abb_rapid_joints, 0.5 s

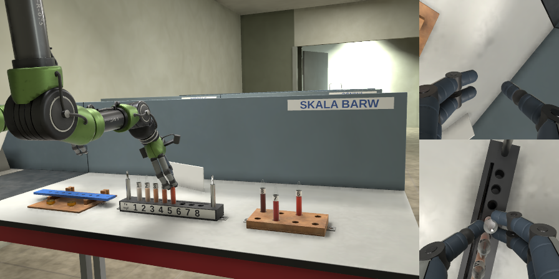R joints -28 -3 95 -10 -51 160, 504 -69 97, 23 -31 -92, -73 -68 5, 6, tips 0 -13 144, 12 11 146, -12 10 146. L joints 24 -16 111 -39 -34 -124, 465 443 166, 44 25 -87, 47 76 45, 30, tips 0 24 145, 12 -23 147, -12 -23 147. Torso joints 767. Base. Camera -157 -962 363, 67 73 -12, 73 -68 -4
T_ROB_R: MoveAbsJ [-28.3,-2.6,94.7,-9.7,-50.6,160.1], vmax, fine, tool0;
T_ROB_R: g_MoveTo 6.1;
T_ROB_R: Set_thumb [0.0,-12.8,144.4];
T_ROB_R: Set_index [11.5,11.1,146.4];
T_ROB_R: Set_middle [-11.5,9.8,145.9];
T_ROB_L: MoveAbsJ [24.1,-16.0,110.7,-39.0,-34.4,-124.2], vmax, fine, tool0;
T_ROB_L: g_MoveTo 29.9;
T_ROB_L: Set_thumb [0.0,24.1,145.5];
T_ROB_L: Set_index [11.5,-22.8,146.6];
T_ROB_L: Set_middle [-11.5,-23.1,146.6];
Set_torso [767.1];
Set_base [0.0,0.0,0.0];

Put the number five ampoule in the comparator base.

T_ROB_R: MoveAbsJ [-28.2,-2.5,92.6,-9.9,-48.6,160.4], vmax, fine, tool0;
T_ROB_R: g_MoveTo 0.0;
T_ROB_R: Set_thumb [0.0,-10.8,143.4];
T_ROB_R: Set_index [11.5,8.0,145.3];
T_ROB_R: Set_middle [-11.5,8.8,144.9];
T_ROB_L: g_MoveTo 30.5;
T_ROB_L: Set_thumb [0.0,24.4,145.5];
T_ROB_L: Set_index [11.5,-23.1,146.7];
T_ROB_L: Set_middle [-11.5,-23.5,146.7];
